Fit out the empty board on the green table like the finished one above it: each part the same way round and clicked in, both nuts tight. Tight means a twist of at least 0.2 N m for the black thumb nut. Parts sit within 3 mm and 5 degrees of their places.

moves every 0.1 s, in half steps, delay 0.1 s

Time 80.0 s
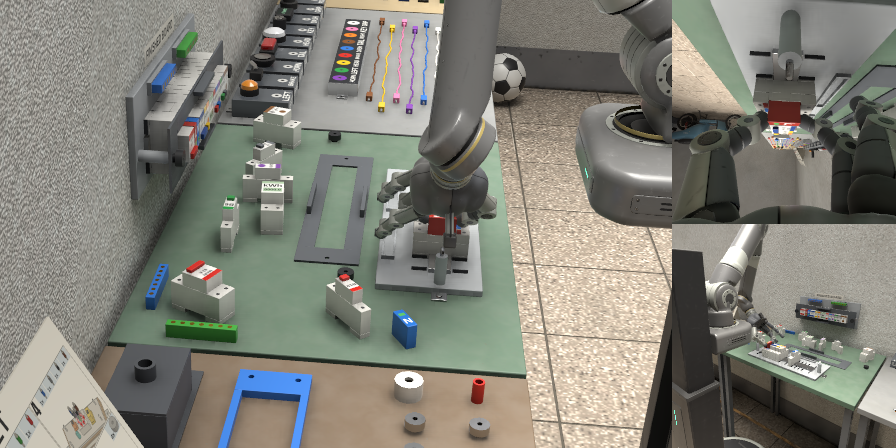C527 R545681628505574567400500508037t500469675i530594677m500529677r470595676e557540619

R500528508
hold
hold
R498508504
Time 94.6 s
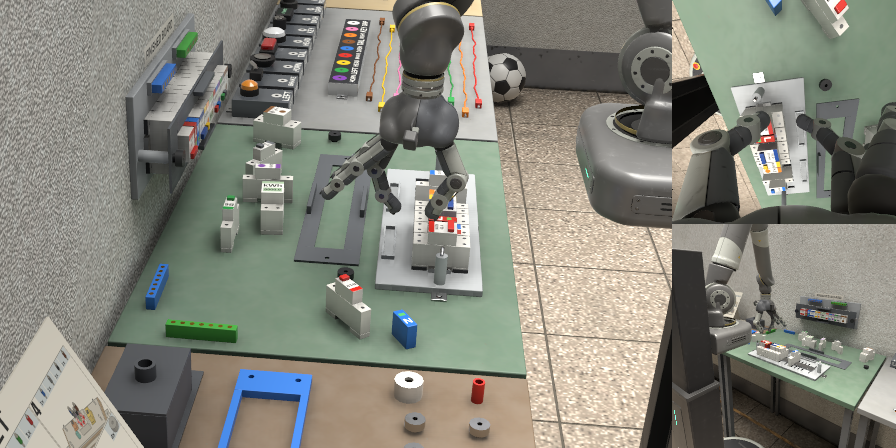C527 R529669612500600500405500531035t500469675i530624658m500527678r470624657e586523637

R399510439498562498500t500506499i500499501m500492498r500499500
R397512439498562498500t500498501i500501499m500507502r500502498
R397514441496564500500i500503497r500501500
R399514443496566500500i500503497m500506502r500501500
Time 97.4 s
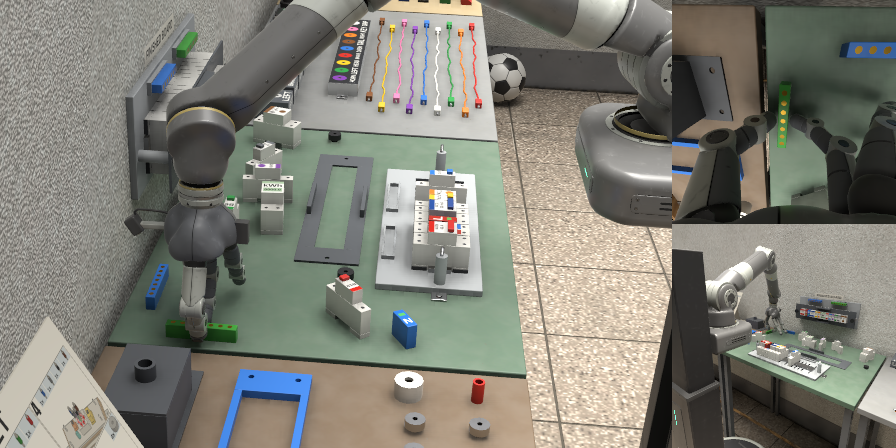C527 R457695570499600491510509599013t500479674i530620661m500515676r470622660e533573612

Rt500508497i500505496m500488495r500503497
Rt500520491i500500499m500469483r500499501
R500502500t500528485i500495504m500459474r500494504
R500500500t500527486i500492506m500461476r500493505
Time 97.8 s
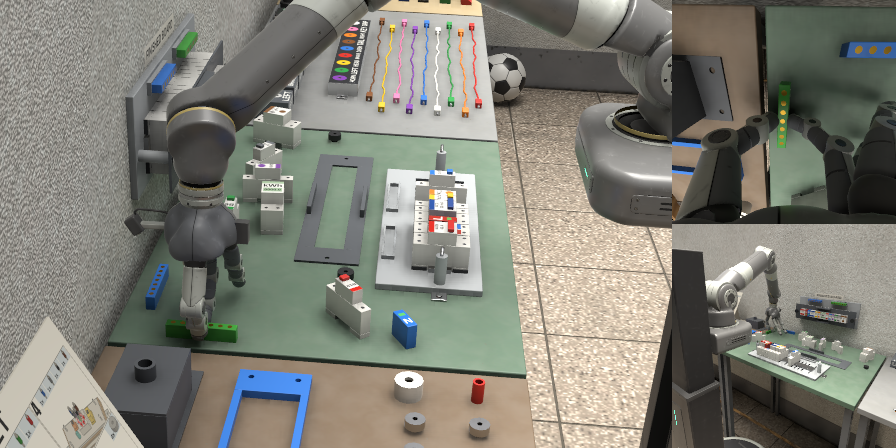C527 R457695570499600491510509599008t500481674i530620661m500513676r470619662e533573612

R500490500t500528486i500494504m500460475r500493505
R500480500i500496502r500492505
R500472500r500492505
R500466500i500502498r500492505
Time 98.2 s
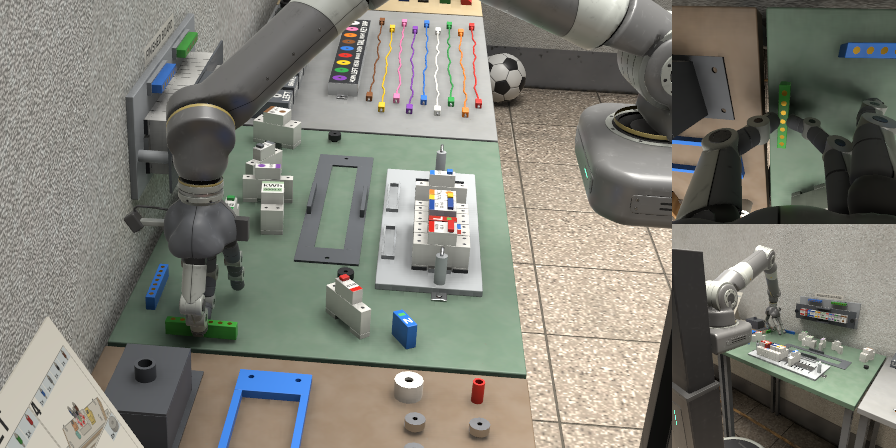C527 R457693570499600491510509599007t500482674i530606671m500513676r470611668e533572612

R500474500r500492505
R502486502r500492504
R500494500
hold
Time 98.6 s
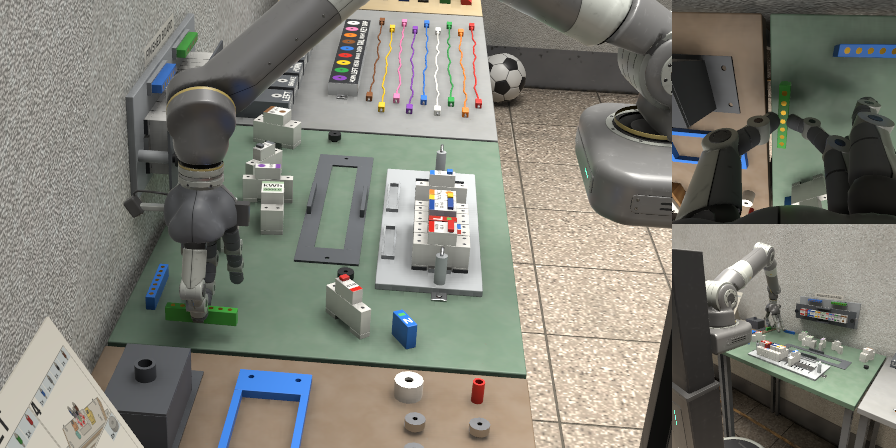C527 R457688570499600491510509599007t500482674i530602674m500513676r470601674e535569612

Rr500496501
hold
R500496502
R504480506
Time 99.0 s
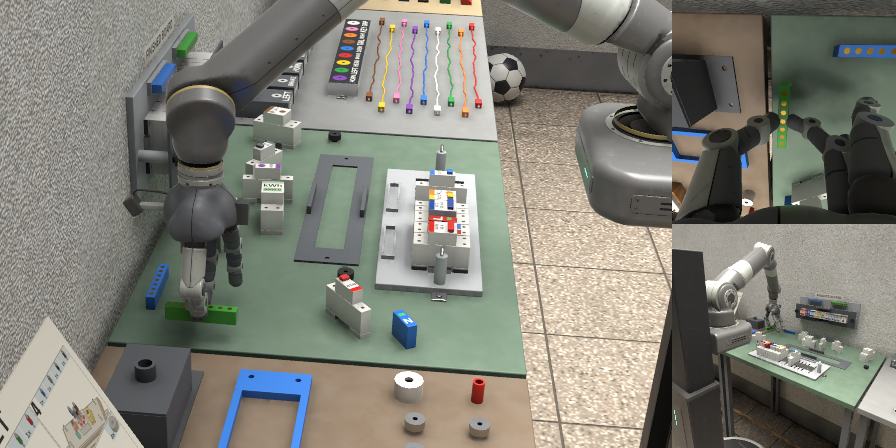C527 R457688570499600491510509599007t500482674i530602674m500513676r470594676e535569612

R509464514500498500500
R526452539500492500500e524452535
R545448566500484500500e535436556
R556460589500474500500e541436566
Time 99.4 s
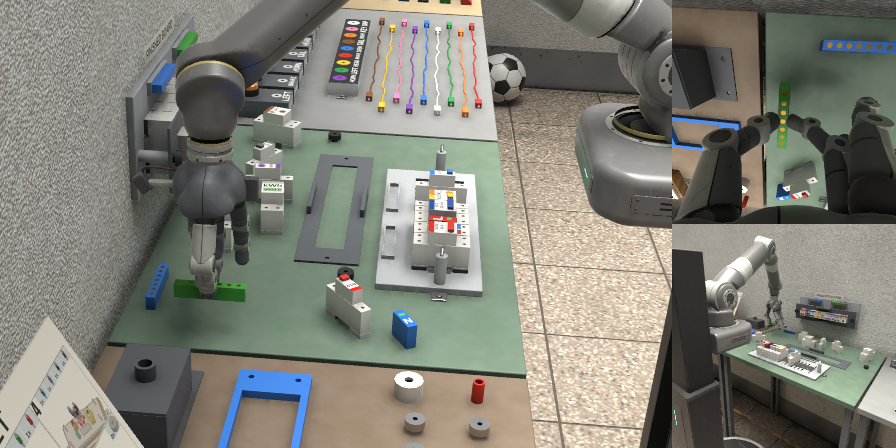C527 R461680576499600491506509599007t500482674i530602674m500513676r470594676e538562616

R563476597500466498500e543446568
R565488601500460498500e541454568
R565494601500456498500e541462566
R565496601500454498500e541468564
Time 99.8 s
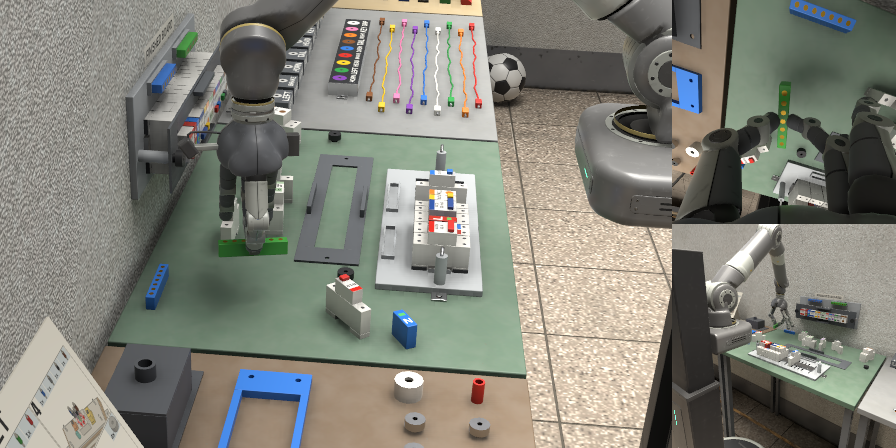C527 R477675601501600491474509596007t500482674i530602674m500513676r470594676e550547634

R565498601500452498500e541472562
R565498601502450498500e543474560
R565498601502450498500
R565498601500450498500
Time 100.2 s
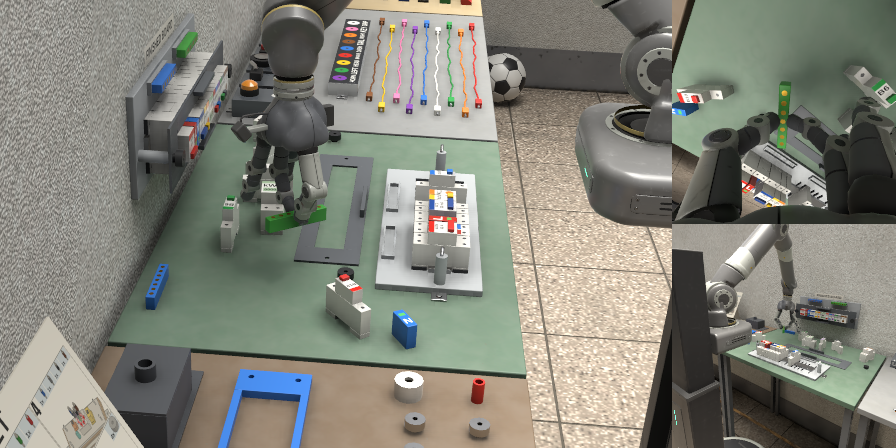C527 R490674620504600493444508582007t500482674i530602674m500513676r470594676e558542645

R565496599500450498500
R565496601500450498500
R565498601500450498500
R563498599500452498500
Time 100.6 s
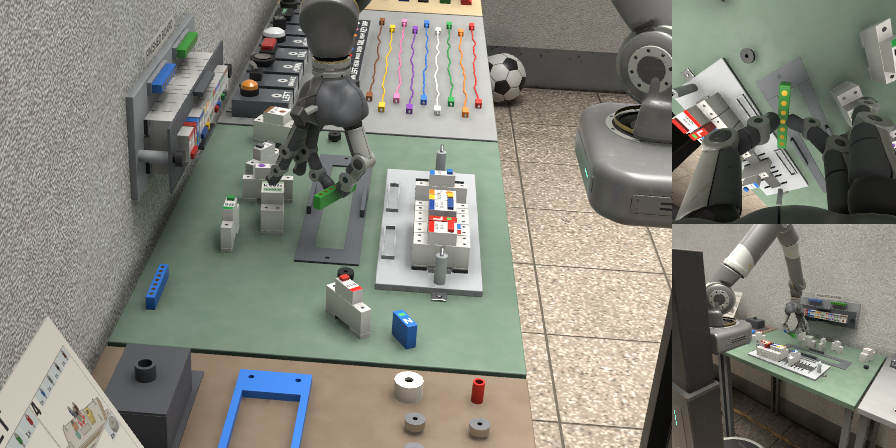C527 R504673643506600495417508555007t500483674i530602674m500513676r470594676e569537656

R565500599502456498500e550490541
R565504599502460498500
R563512599500462498500
R559528593500468498500
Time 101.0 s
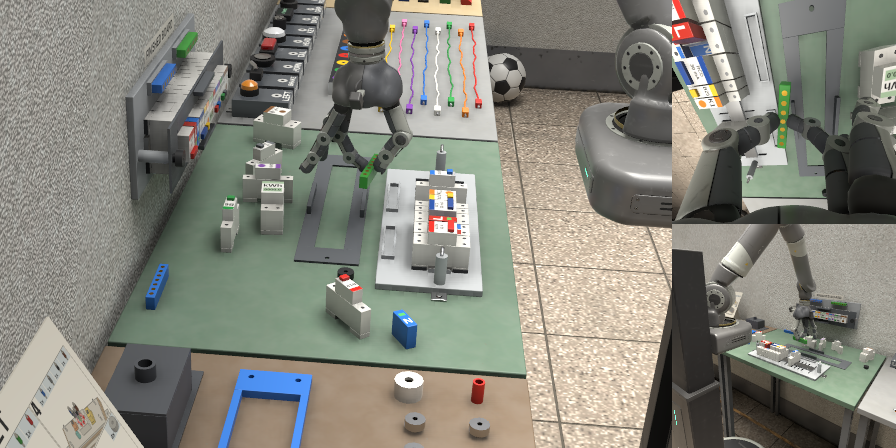C527 R519674666508600498403508524007t500483674i530602674m500513676r470594676e581534665

R554544583502476498500
R533554554502488500500
R515554523500496500500
R504540504
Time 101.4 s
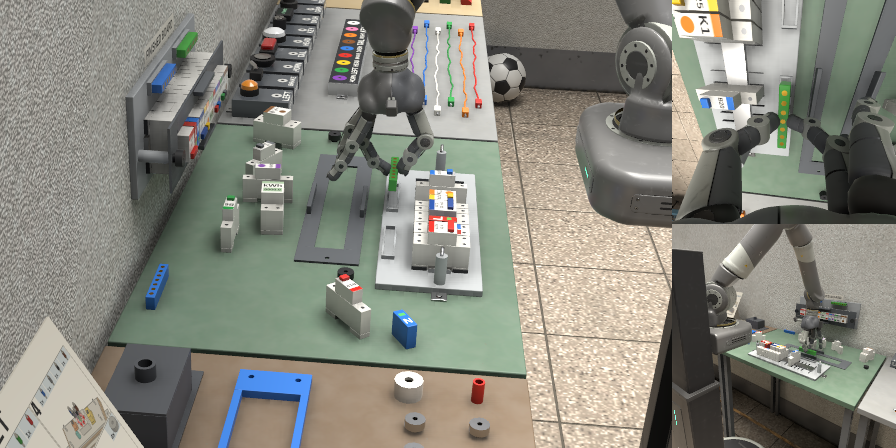C527 R529686681509600499401509509007t500483674i530602674m500513676r470594676e583539675

R500522500
R500508500
hold
hold
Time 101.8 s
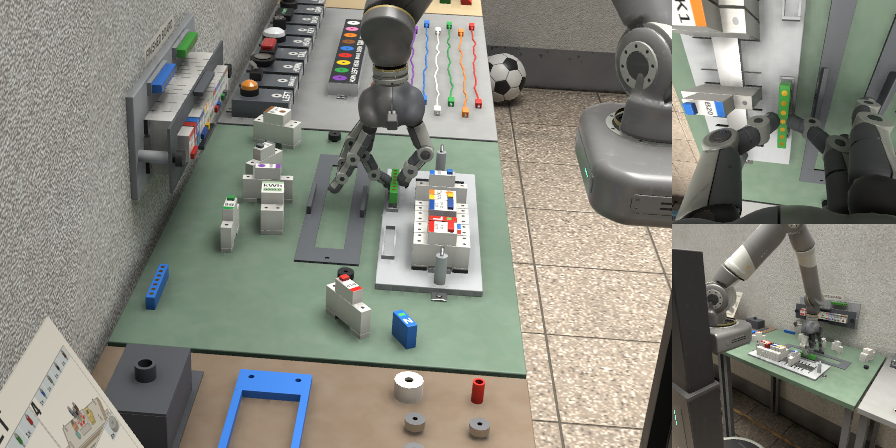C527 R529689681509600499401509509007t500483674i530602674m500513676r470594676e582541676

hold
R500506500
R500510500
R500510500
R500510500
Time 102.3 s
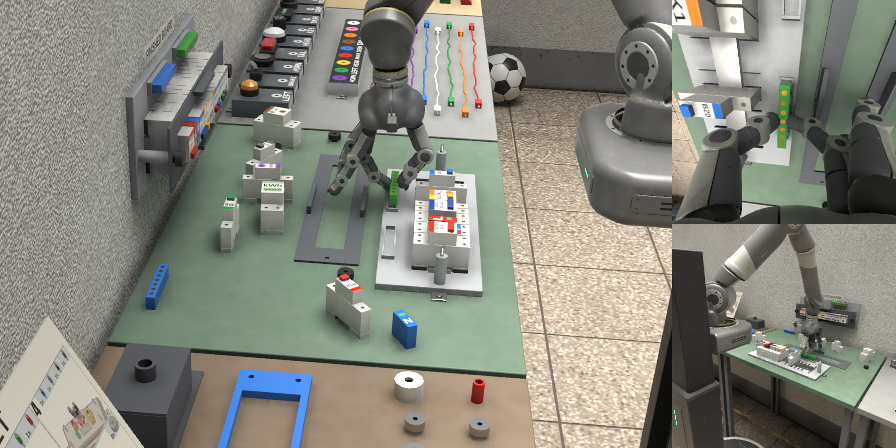C527 R529690681509600499401509509007t500483674i530602674m500513676r470594676e581542676

R500514500
R500520500e492512510
R500524500e489516511
R502534500e483520511
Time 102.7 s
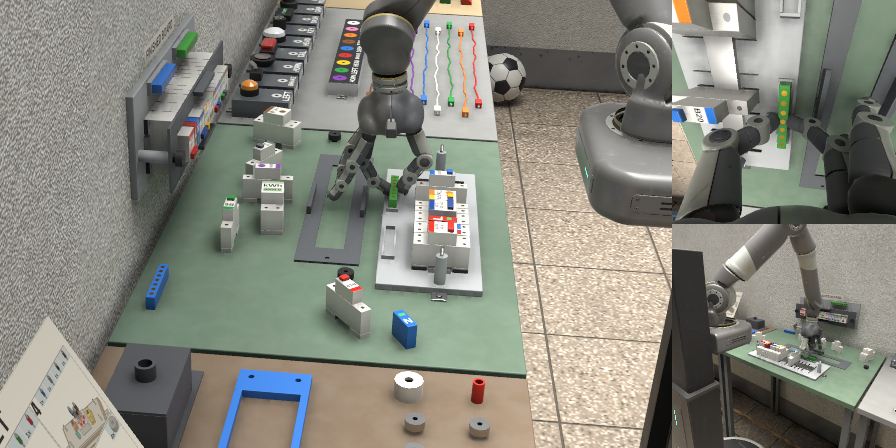C527 R529692681509600499401509509007t500483674i530602674m500513675r470594676e580543677

R502534500e484520509
R502532500e488518509
Re488518509
Ri500506496m500462479
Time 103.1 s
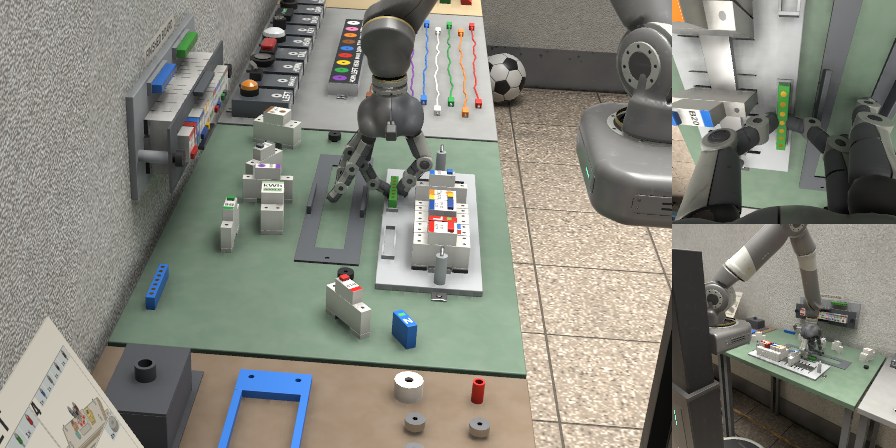C527 R528693681508600500401508509006t500482673i530602674m500511673r470594676e579544677

R504526500
R502510500
R500496500
R500494500
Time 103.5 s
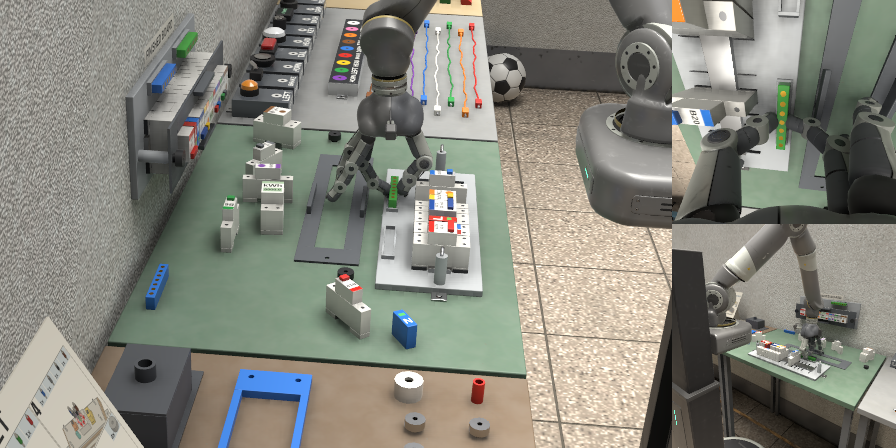C527 R528693681508600499401508509007t500481674i530603673m500511674r470594676e579544677

Rm500462477
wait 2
Rt500515494i500503498m500479490
Rt500500499i500501500m500499500
Rt500499500m500501500
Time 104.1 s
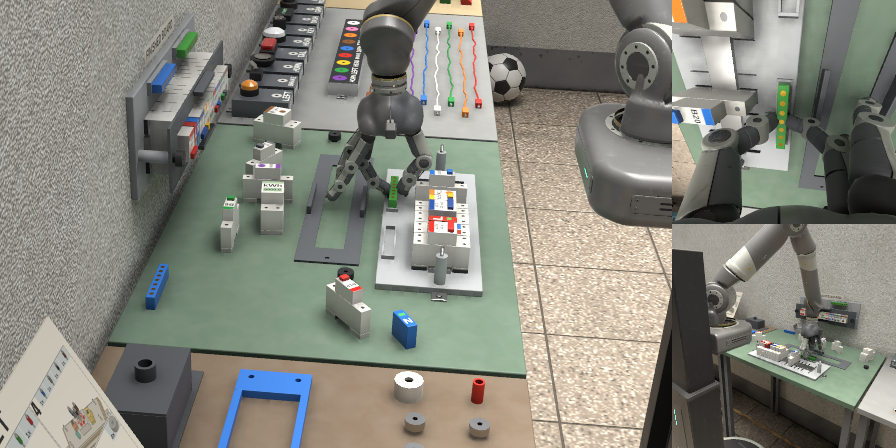C527 R528693681508600499401508509009t500480675i530602674m500512675r470594676e580543677

Rt500498500m500502500
Rt500498500i500501500m500502500
Rm500502500r500502499
Ri500502499m500503500r500504498
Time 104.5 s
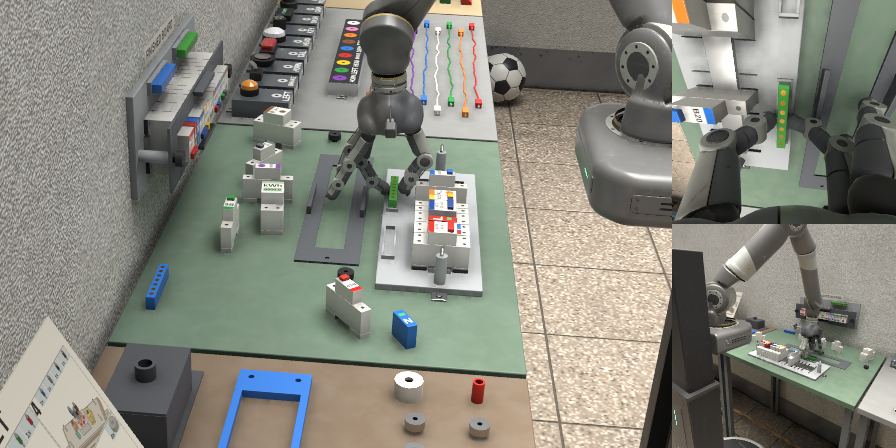C527 R528692681509600499401509509014t500478675i530604673m500515676r470594676e580543677

Rt500501500i500504497r500507497
R500494500t500499500i500509494m500504501r500514493
R500480500t500499501i500509494m500505502r500516491
R498460498t500490501i500510492m500512502r500516490
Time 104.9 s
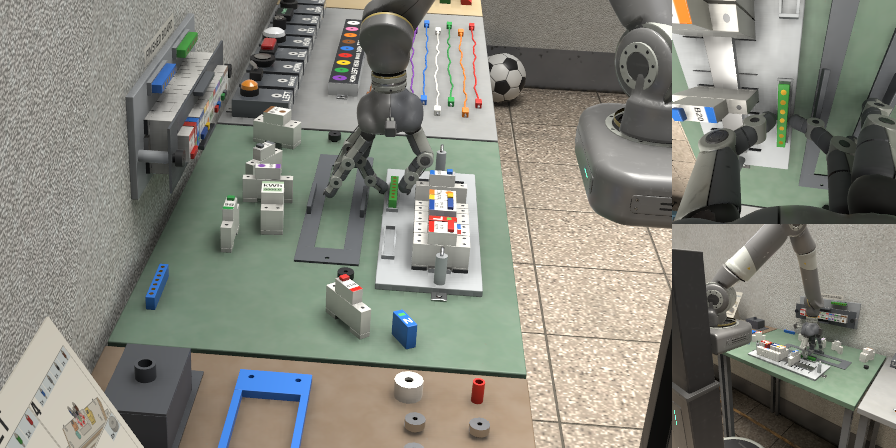C527 R528691681509600499401509509018t500477675i530610669m500518676r470605671e580543677

R494440494t500482501i500507494m500520502r500514490
R479436479502494500500t500475500i500505496m500525501r500511492
R458444458504486500500t500472500m500527500r500507494
R441460443506478500500t500471500i500506495m500528500e481490471
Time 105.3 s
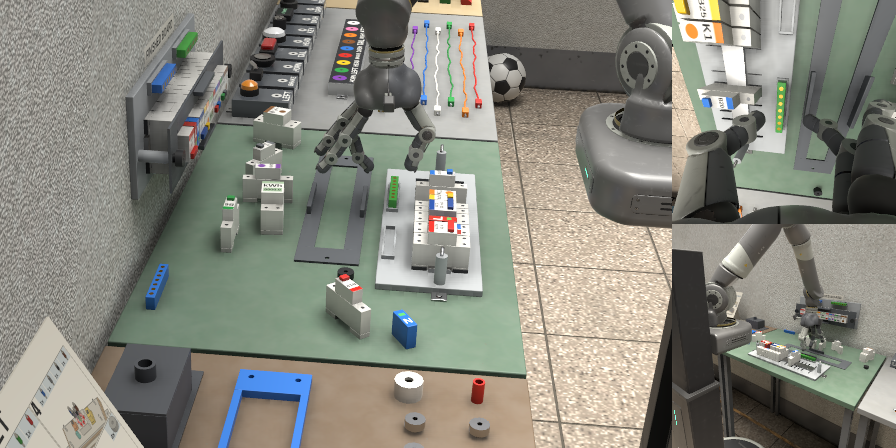C527 R523677676508600501400508504068t500454676i530615666m500545679r470623659e584535669

R431476435508472502500t500476500i500505496m500523500
R431488431508466502500i500505496r500501499
R429496430510462502500i500505496m500506499
R429500430512460505500i500505496
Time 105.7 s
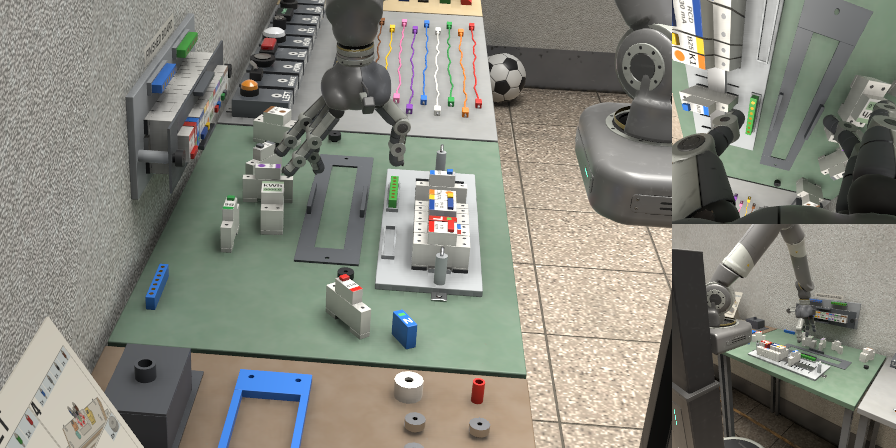C527 R508674661505599510402507479112t500431676i530619662m500567678r470624657e575536663

R429502430512458507500i500505495
R431504431510454508500
R431504431509454510500i500505496e461516474
R431504431509454510500
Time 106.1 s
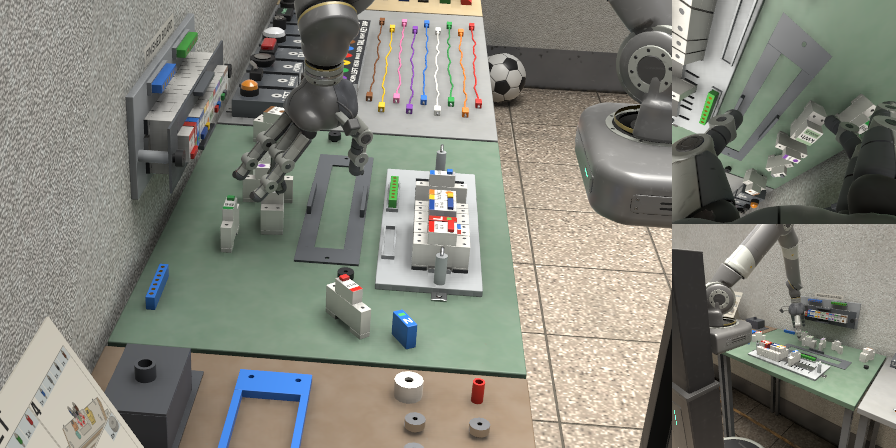C527 R492674646495598518415505448114t500430676i530620661m500568678r470624657e565540656

R431502431509452510500
R431502431507452512500i500503497
R431502433507452514500
R431504435505454514500
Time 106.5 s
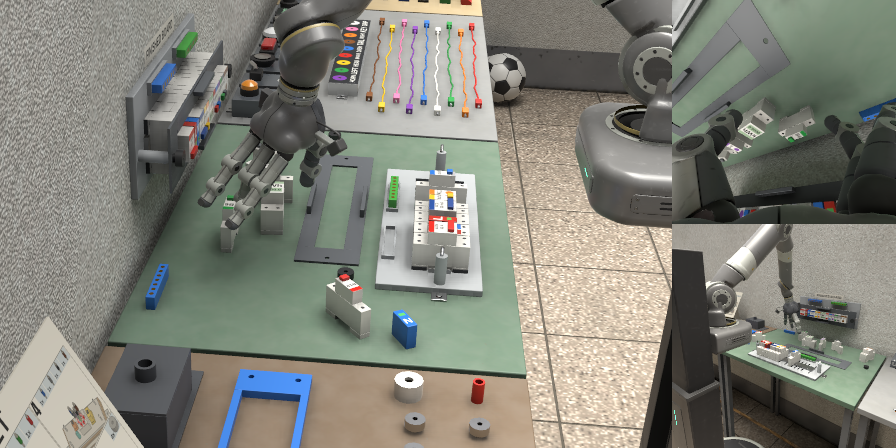C527 R478675632482596520436503423114t500430676i530623658m500568678r470624657e559543650

R431504435503456512500i500503497
R431504435503456512500e471526489
R431506437501458514500e470530491
R433512437499462514500e468534490
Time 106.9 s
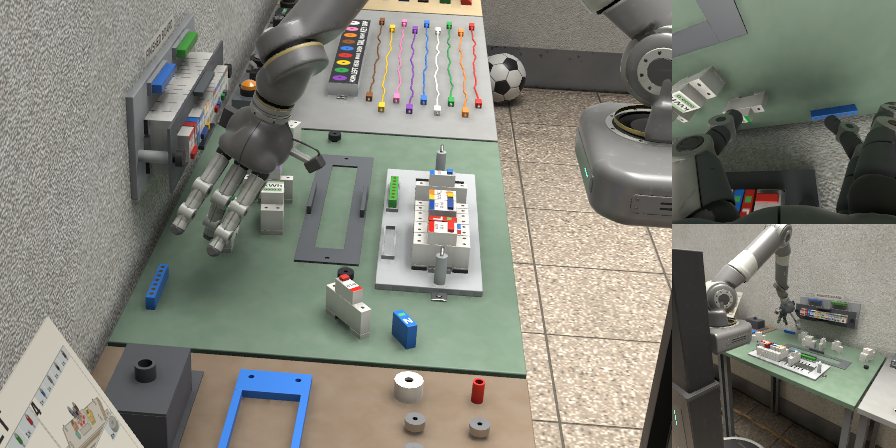C527 R462676617467593514466502406114t500430676i530622659m500568678r470624657e552548646

R433516435499466512500e463540488
R435526439500472510500
R442538449500480508500
R460542464500486506500
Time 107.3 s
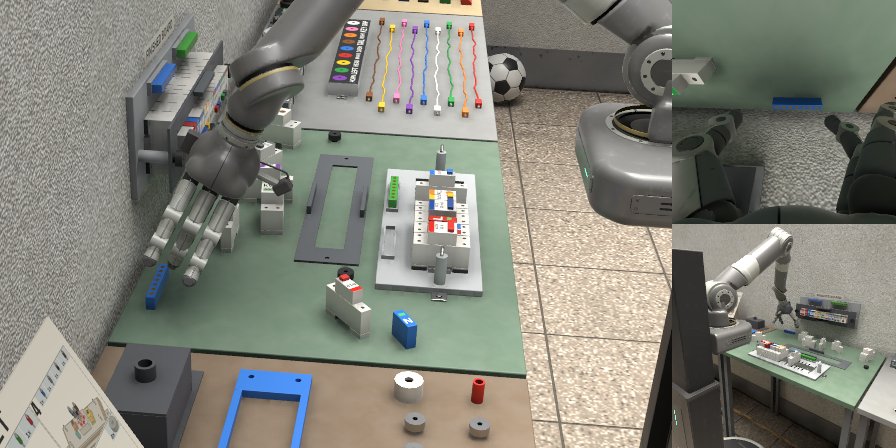C527 R447681603458591505489501401114t500430676i530622659m500568678r470624657e544557643

R477538479
R490528494
R496518500498500502500
R500510500
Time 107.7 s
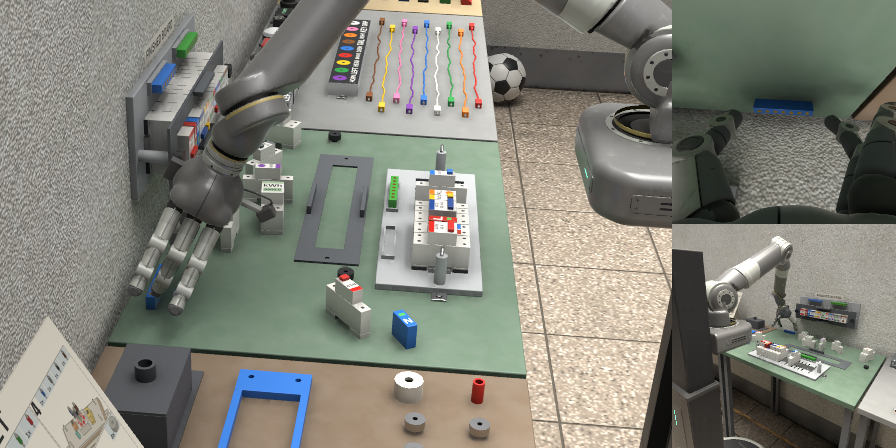C527 R443688598456590503493501400114t500430676i530622659m500568678r470624657e538565639

hold
hold
hold
R490514502
R480526503
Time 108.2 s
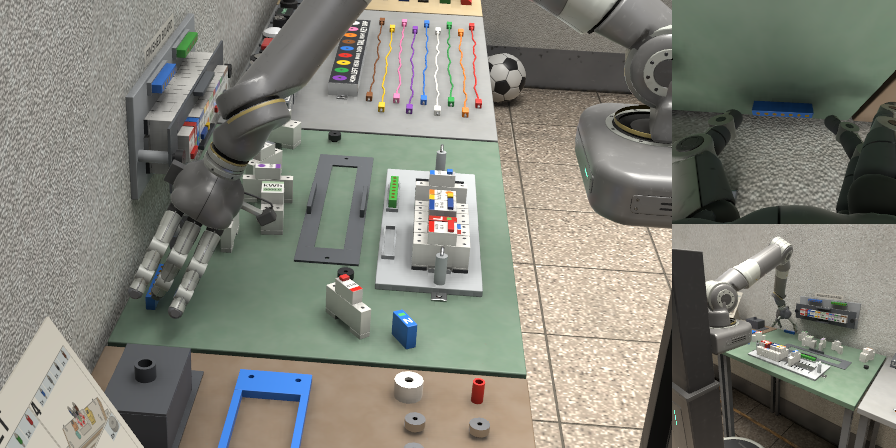C527 R443689598456590503493500400114t500430676i530622659m500568678r470624657e537565639

R480530501
R484524501t500504499i500503498m500495500
R492514500500500500500
R496504500t500504500
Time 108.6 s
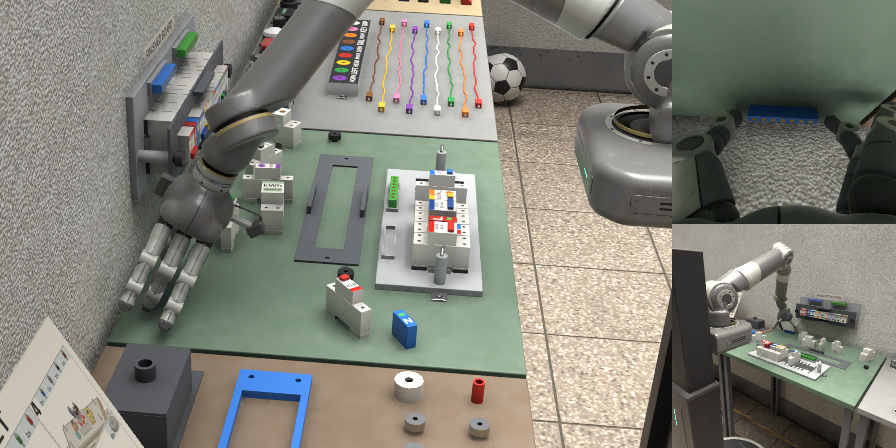C527 R439695599456590503493500400112t500431676i530623659m500567678r470624657e534571638

Rt500507501i500499501m500487501r500498502
R500500500t500501500i500501499m500496500r500501500
Rt500502500m500495500
Rt500503500i500499500m500491500r500499500
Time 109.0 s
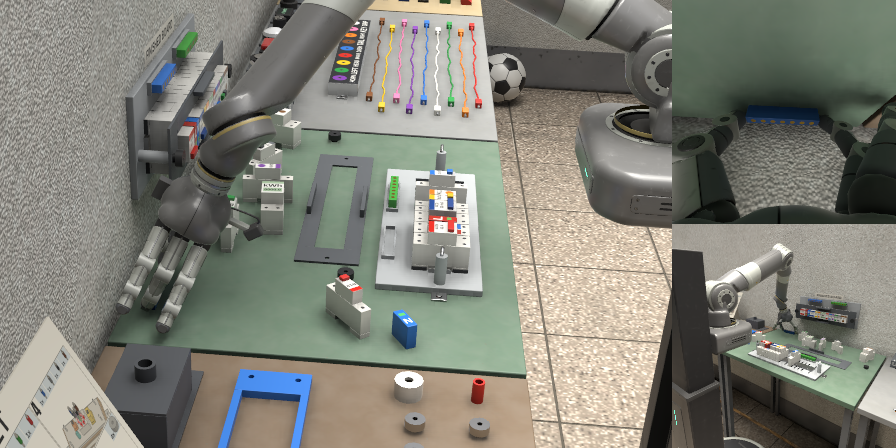C527 R438696599456590503493500400098t500436676i530624658m500558678r470624657e534572638

Rt500518500i500494505m500469497r500496503
Rt500532497i500493506m500452489r500494505
Rt500537496i500492506m500449486r500494505
Rt500541494i500492506m500446484r500495504
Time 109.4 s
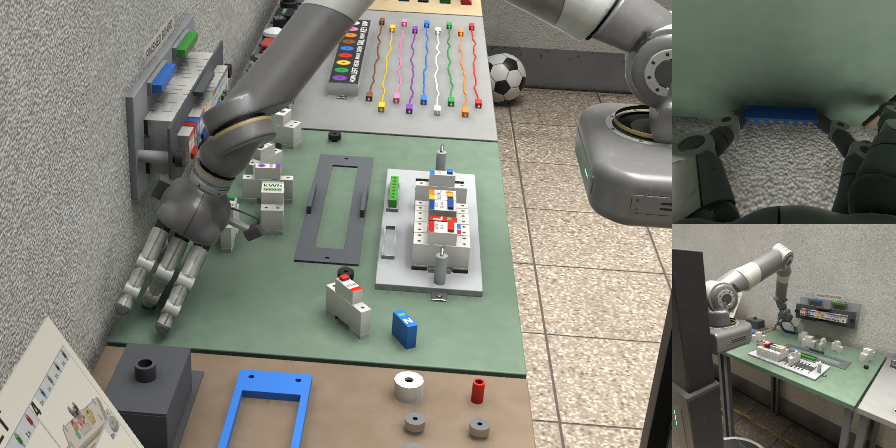C527 R438696599456590503493500400093t500437676i530620661m500553678r470617664e534572638

R504492500i500492506r500495503
R510484500i500492505r500496503
R516476499t500539495i500492505r500497502
R520472499i500492505m500445484r500495503
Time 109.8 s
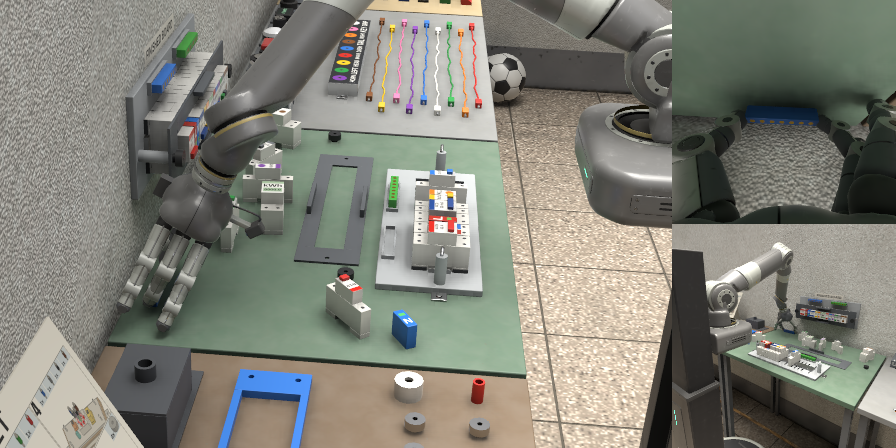C527 R439694599456590503493500400092t500438676i530610668m500554678r470610669e535570638

R516478499i500492505r500498501
R508488500i500492504r500497501e506494508
Ri500493503r500496502
R500498500i500495502r500495503
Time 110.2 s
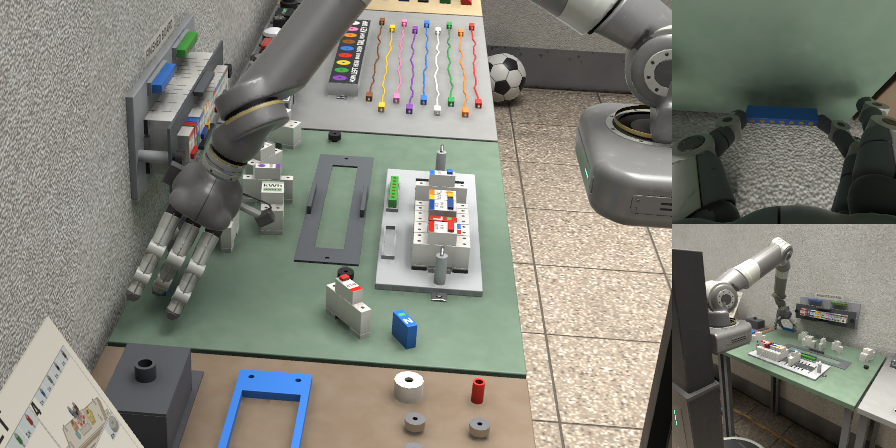C527 R442690598456590503493500400092t500438676i530600674m500554678r470606671e537566639

Ri500497502r500494503
hold
R500498502
R504486502500502500500i500499500r500497501
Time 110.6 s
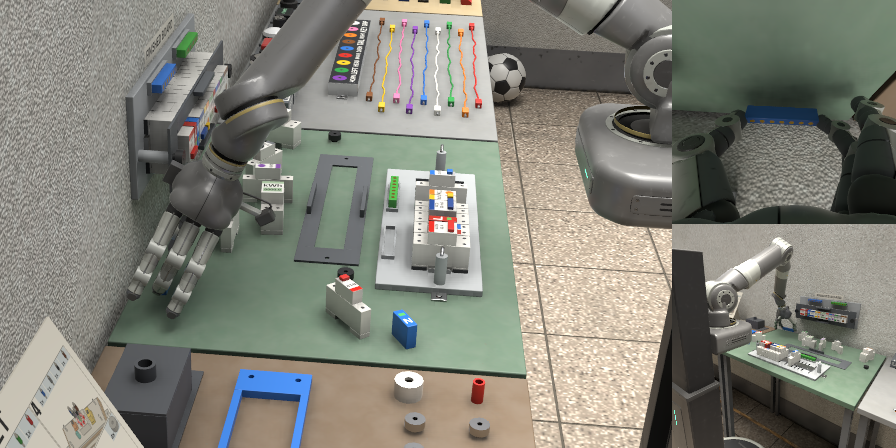C527 R442689598456590503493500400092t500438676i530595676m500554678r470599675e537566640

R514474507500506500500r500496501
R539466518500526500500
R563466527500546500500
R571474530500560500500
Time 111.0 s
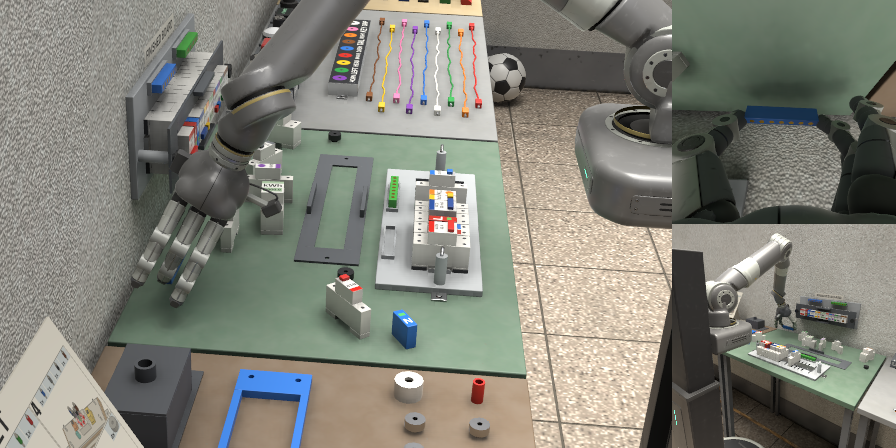C527 R448684602457590509479500402093t500438676i530594676m500554678r470595676e543557637

R569488529502568500500
R563496529502570498500e508484466
R559496527500570498500e503492476
R557498527500572498500e499498476
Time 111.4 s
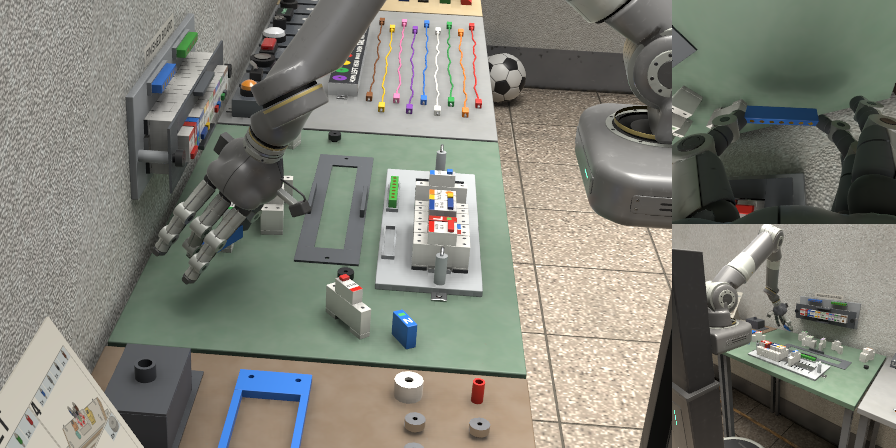C527 R461681608465590526439500420093t500438676i530594676m500554678r470595676e546552631

R555498525502572498500e497502478
R551498525502570498500e495506484
R551500525502570500500e493508490
R549498524500570500500
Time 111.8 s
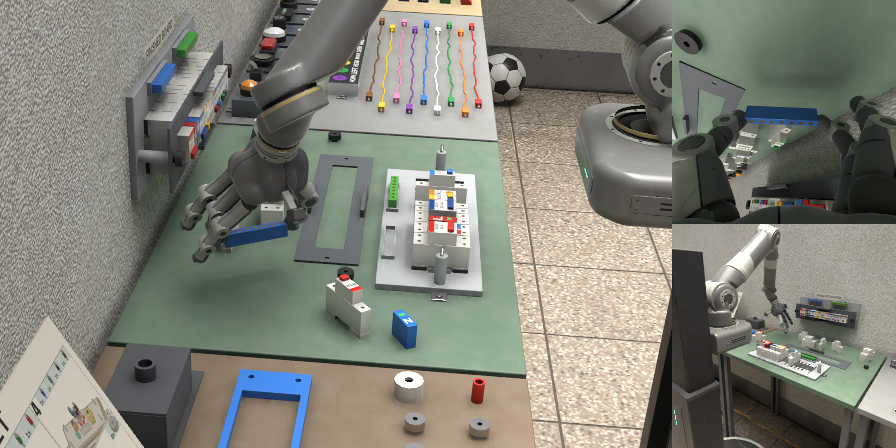C527 R474680614484590541407500463093t500438676i530594676m500554678r470595676e546551627

R549498524500570498500
R549498526500570498500
R547500526500570500500
R549498528500570500500
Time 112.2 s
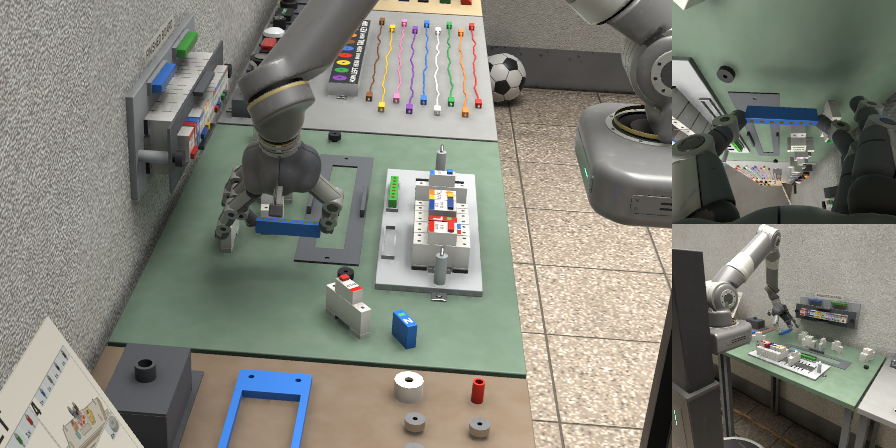C527 R485680619507590543401499517093t500438676i530594676m500554678r470595676e545552627

R549498528500570498500e501504530
R551496529500568498500e504500536
R553498531500568498500e510494539
R555496531500568500500e516488541
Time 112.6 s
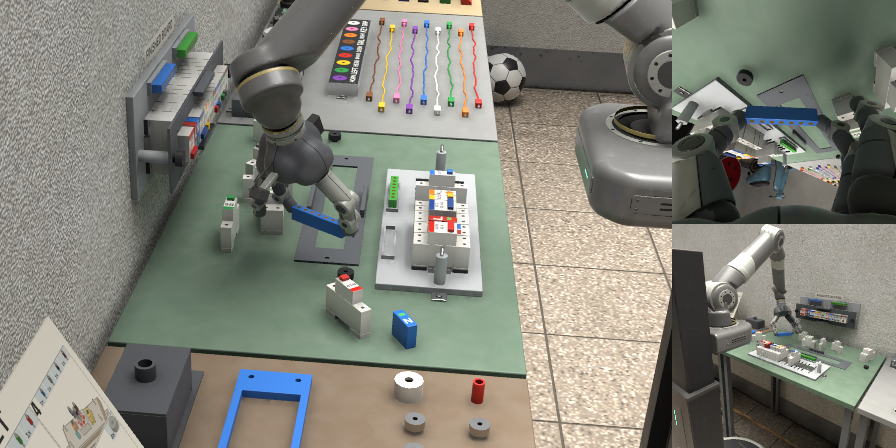C527 R497679625529590534425499566093t500438676i530594676m500554678r470595676e545552633

R556498533500570500500
R562498535498570500500
R566502537498568500500
R570514540500562500500
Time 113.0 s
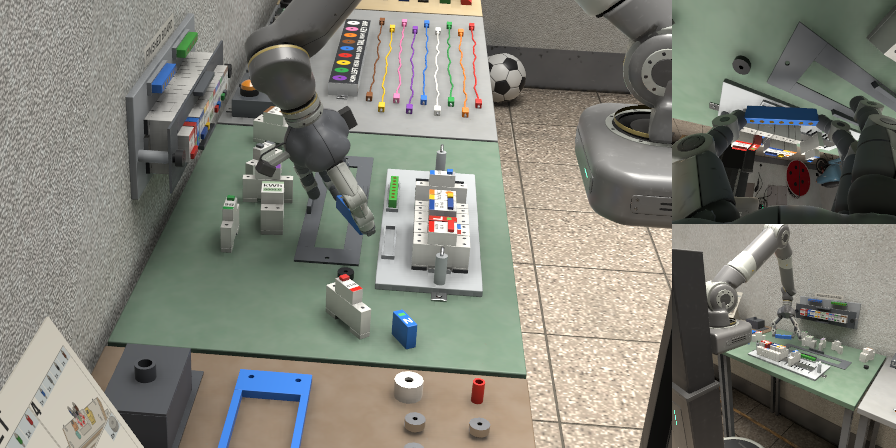C527 R512679633542590511476499597093t500438676i530594676m500554678r470595676e552547645

R568528537500554498500
R547536524500532498500
R519540511500510500500
R504532502e489518515
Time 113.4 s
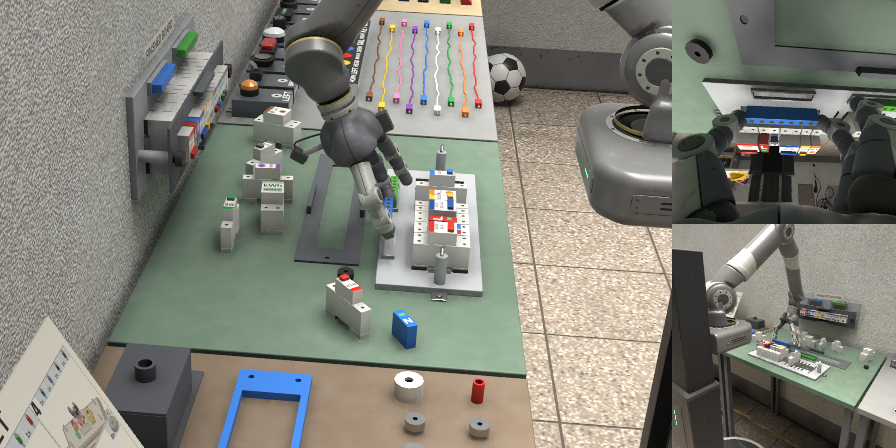C527 R525685639544590497509499600093t500438676i530594676m500554678r470595676e555547651

R500518500500500500500e493512512
R500508502e496504502
hold
hold
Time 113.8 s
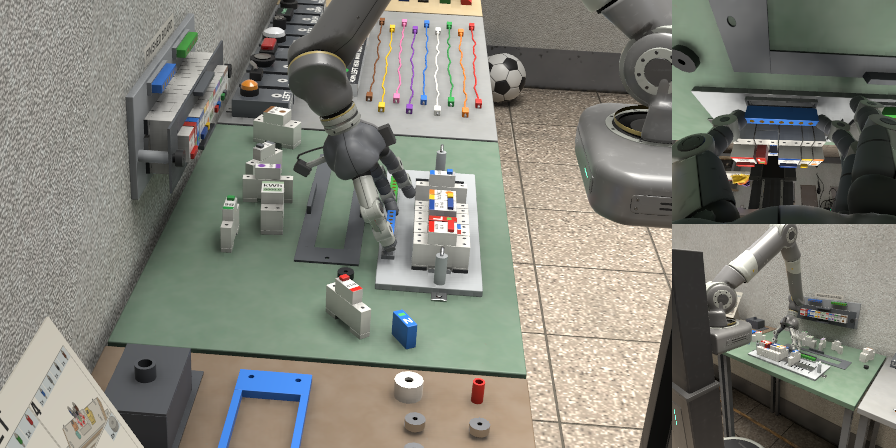C527 R525689640544590496509499600093t500438676i530594676m500554678r470595676e553549653

hold
R500504500
R500508500
R500510500
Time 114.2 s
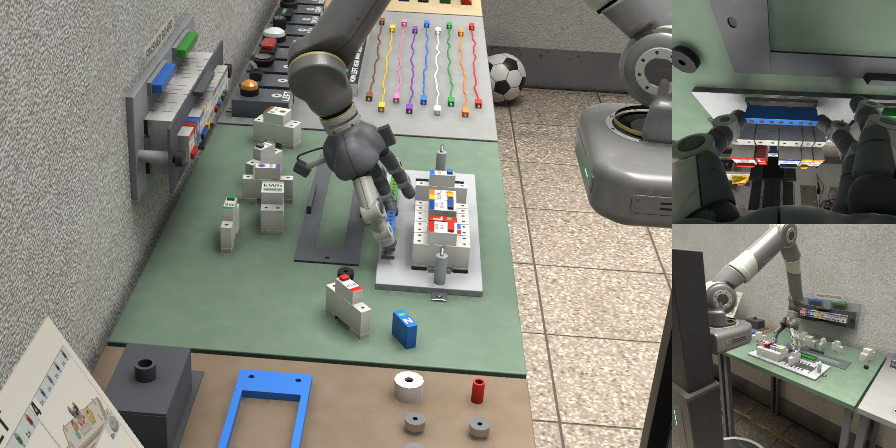C527 R525690639544590497509499600093t500438676i530594676m500554678r470595676e553549653

R500510500
R502514500
R502520500
R504522500
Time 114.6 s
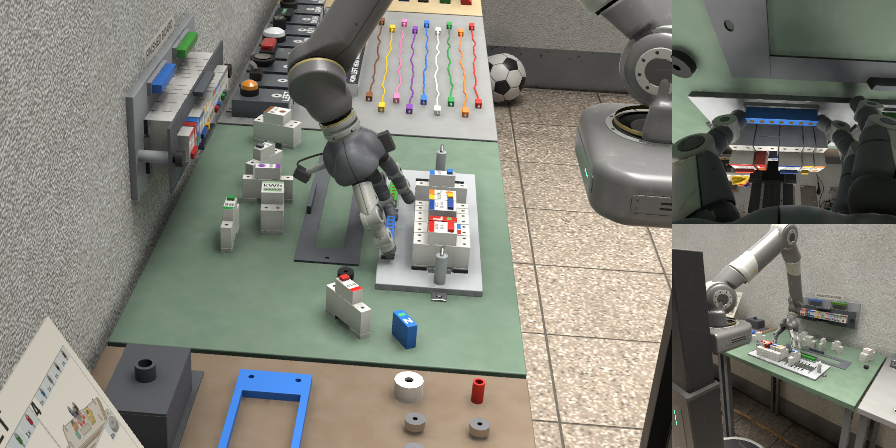C527 R525692639544590497509499600093t500438676i530594676m500554678r470595676e552551653

R506528500
R506528500
hold
R506526500
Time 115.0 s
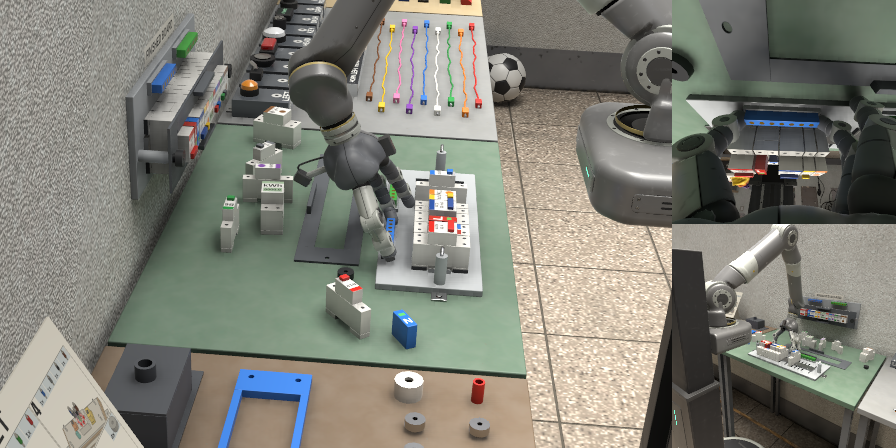C527 R525694639544590496510499600092t500438676i530594676m500554677r470595676e551552653

hold
R506522500
R502508500
R500494502
R500494500
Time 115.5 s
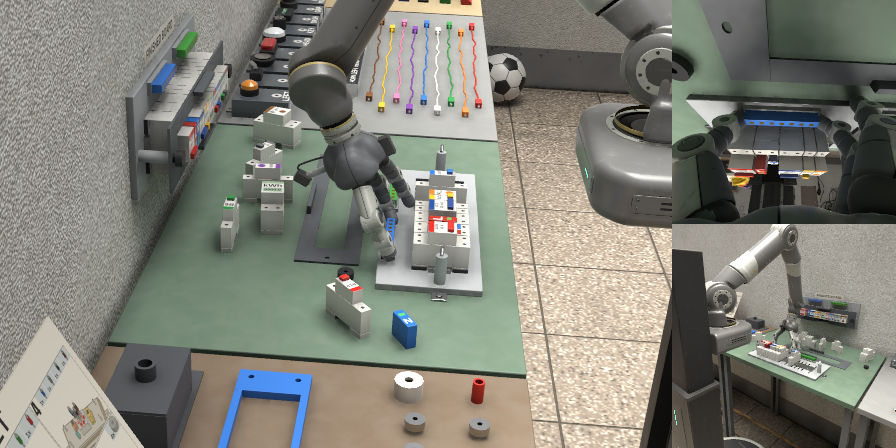C527 R525693639544590497509499600093t500438676i530594676m500553677r470595676e552551653

R500494500
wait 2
Rt500520499m500471496
Rt500499500m500499500
Rt500499500m500501500
R500496500t500498500m500502500
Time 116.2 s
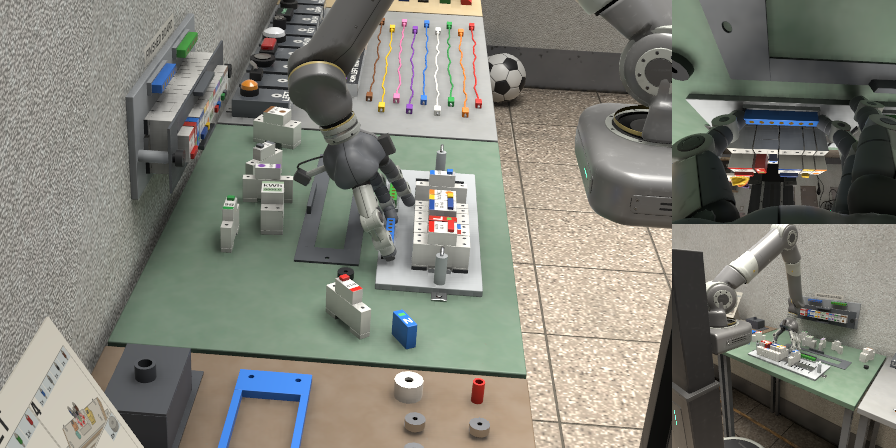C527 R525693639544590497509499600096t500436676i530594676m500555678r470595676e552551652

Rt500497500m500503500
Ri500502499m500503500r500502499
R500492500t500497500
R500474500i500512494m500507500r500512494
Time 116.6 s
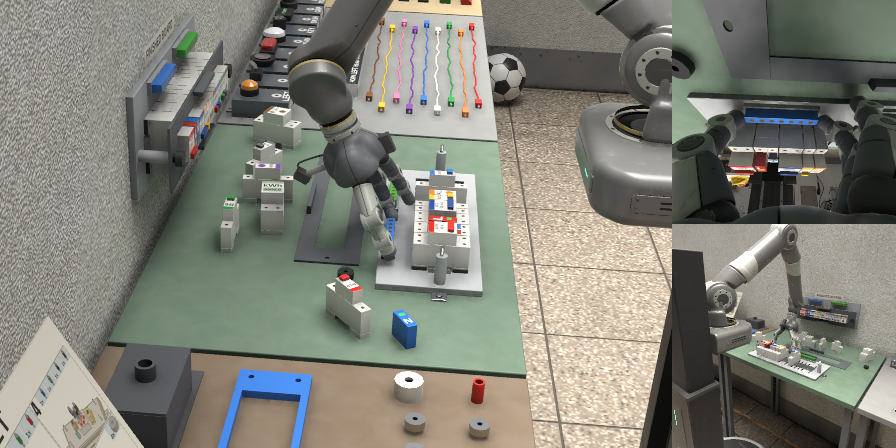C527 R525692639544590497509499600101t500434676i530595676m500558678r470595676e552551652

R485456513500506502500t500499500i500529481m500490500r500529482
R462444534502520508500t500503500m500487500e531476516
R441448551501538514500t500503500r500516488
R431462563503554520500t500502500m500488500
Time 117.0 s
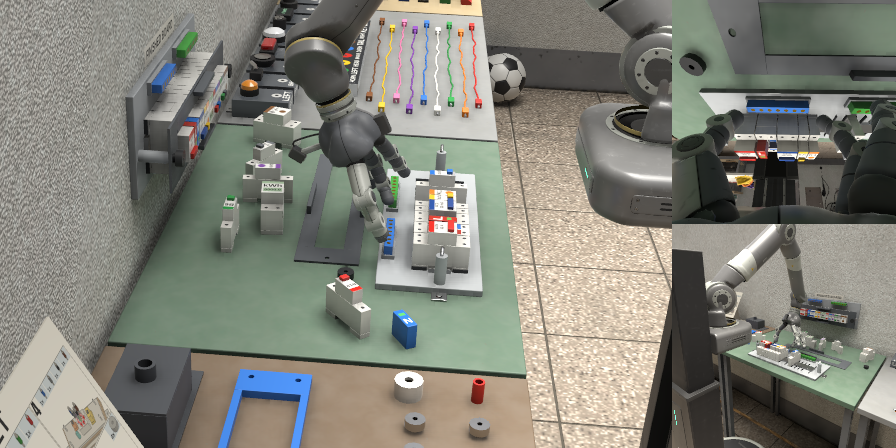C527 R520684643541591495516499599097t500433676i530619662m500552678r470620661e557546653

R429476565507564524500t500502500m500495500
R433482561511568525500t500506499m500495500
R435484555515568525500t500511499m500496500
R437486551517568523500t500514500e514484493
